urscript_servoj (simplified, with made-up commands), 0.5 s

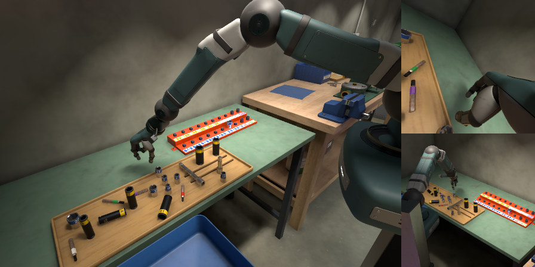R joints -7 61 76 5 -1, 752 95 84, 0 -1 -100, 99 13 0, 24, tips 15 20 124, 15 74 126, 6 43 74. Torso joints 758. Base. Camera 239 556 554, 44 -75 -49, -87 -49 -3
servoj([-0.1157, 1.0710, 1.3324, 0.0924, -0.0189])
rq_move(192)
set_thumb([0.015, 0.020, 0.124])
set_index([0.015, 0.074, 0.126])
set_middle([0.006, 0.043, 0.074])
set_torso([0.758])
set_base([0.000, 0.000, 0.0000])

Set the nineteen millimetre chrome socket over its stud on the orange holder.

servoj([-0.1452, 1.1375, 1.2627, 0.0923, 0.0029])
set_base([0.000, 0.000, -0.0001])
